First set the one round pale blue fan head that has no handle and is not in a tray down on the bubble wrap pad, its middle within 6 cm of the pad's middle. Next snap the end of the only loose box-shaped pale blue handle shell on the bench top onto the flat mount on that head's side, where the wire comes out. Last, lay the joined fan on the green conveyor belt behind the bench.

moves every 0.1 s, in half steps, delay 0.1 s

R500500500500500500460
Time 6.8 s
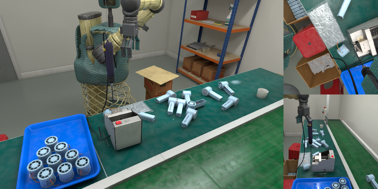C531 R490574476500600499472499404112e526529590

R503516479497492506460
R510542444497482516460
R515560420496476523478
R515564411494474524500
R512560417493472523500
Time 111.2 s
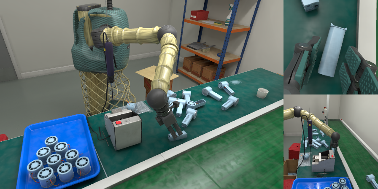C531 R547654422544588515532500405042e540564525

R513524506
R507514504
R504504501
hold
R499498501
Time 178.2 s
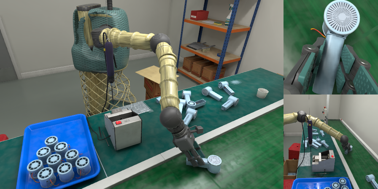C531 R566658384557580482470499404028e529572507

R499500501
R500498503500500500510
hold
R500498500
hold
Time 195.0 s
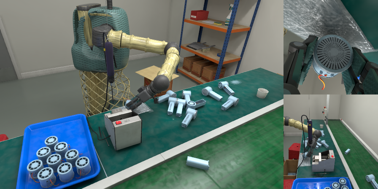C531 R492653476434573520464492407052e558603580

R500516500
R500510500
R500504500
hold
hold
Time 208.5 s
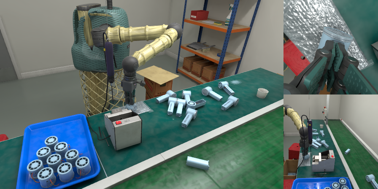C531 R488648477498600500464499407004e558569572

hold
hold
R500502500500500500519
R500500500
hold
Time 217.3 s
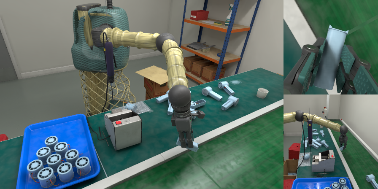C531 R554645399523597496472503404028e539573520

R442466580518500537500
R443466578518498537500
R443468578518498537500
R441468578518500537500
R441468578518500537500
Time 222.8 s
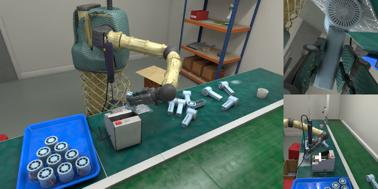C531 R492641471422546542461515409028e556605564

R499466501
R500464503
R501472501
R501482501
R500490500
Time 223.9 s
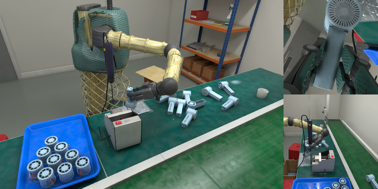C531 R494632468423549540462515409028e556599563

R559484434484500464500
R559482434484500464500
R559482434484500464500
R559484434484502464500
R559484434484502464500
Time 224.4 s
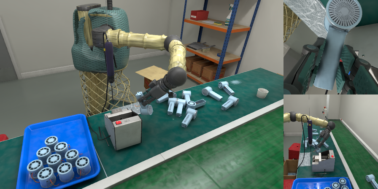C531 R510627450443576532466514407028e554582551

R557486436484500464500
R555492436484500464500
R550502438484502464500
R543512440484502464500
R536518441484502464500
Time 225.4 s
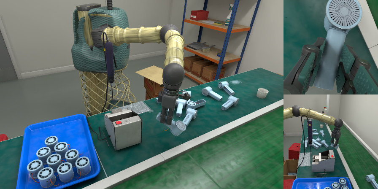C531 R535631417503600507471507405028e544564531

R535522443484502464500
R535522440484500464500
R535522443483500466500
R534524447486502468500
R533528451489502474500
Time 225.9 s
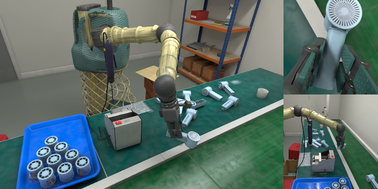C531 R545638401533594494472503404028e537561521

R530530454489502479500
R529532459491500484500
R526530465494500486500
R520522475495500490500
R512516484495502493500
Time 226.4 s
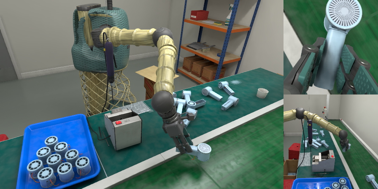C531 R553646389549586486472501404028e532566512

R507506493
hold
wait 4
R500496503
hold
hold
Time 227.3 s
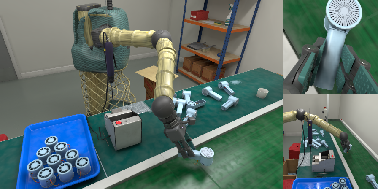C531 R555648386552584484471500404028e531567510

hold
R507506501
R513514498
R517516496
R518514495
R520512496
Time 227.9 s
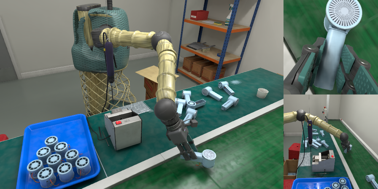C531 R558651386552584485471500404028e530569510

R520510496
R517510496
R515510495
R511512497
R508510500
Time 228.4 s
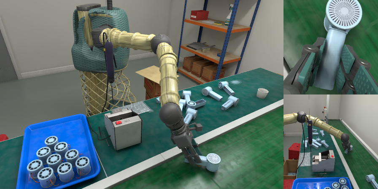C531 R563655384552584484471500404028e530573508

R504508501
R503504500
R501500501
hold
hold
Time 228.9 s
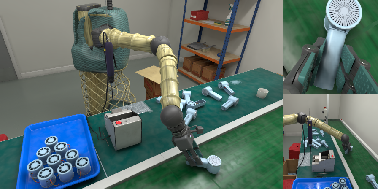C531 R564657384552584484471500404028e529575508

hold
hold
R500502500
R501504501
hold
R501500501
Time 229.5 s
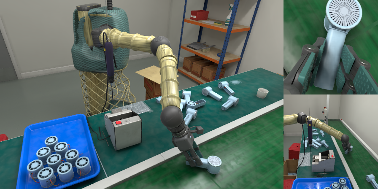C531 R564658384552584484471500404028e529576507

hold
hold
hold
R499498501500500500508
hold
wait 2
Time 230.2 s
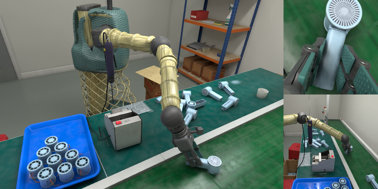C531 R564658384552584485471500404029e529576507

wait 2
R501498501500500500510
R501498501500500500505
hold
R499498501
hold
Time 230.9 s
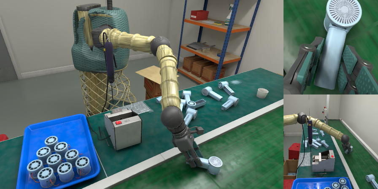C531 R564658384552584485471500404034e529576507

hold
hold
hold
R500498503500500500526
hold
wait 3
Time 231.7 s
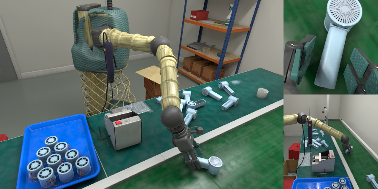C531 R564658384552584485471500404060e529576507

hold
R492482503
R475456510
R463434518
R460422523
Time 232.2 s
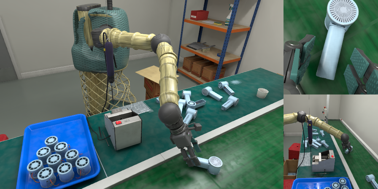C531 R561652385552584485471500404060e530572508

R463422526
R466424529
R472434526e510458525
R480452520
R489474512
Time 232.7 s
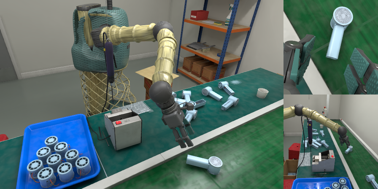C531 R552633392552584484471500404060e532557516

R495492506
hold
hold
hold
R500498500
hold
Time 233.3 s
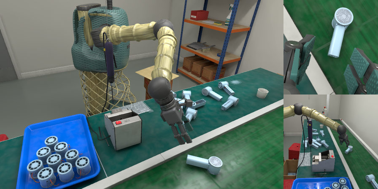C531 R551631392552584485471500404060e533555517

hold
hold
hold
hold
hold
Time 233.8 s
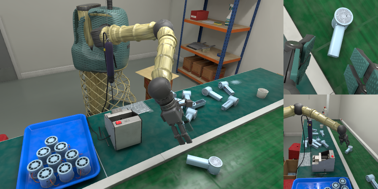C531 R551631392552584485471500404060e533555517

hold
hold
hold
hold
hold
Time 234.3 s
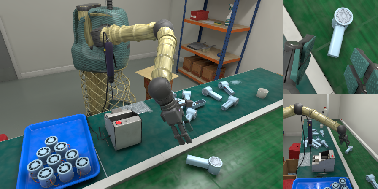C531 R551631392552584485471500404060e533555517

done
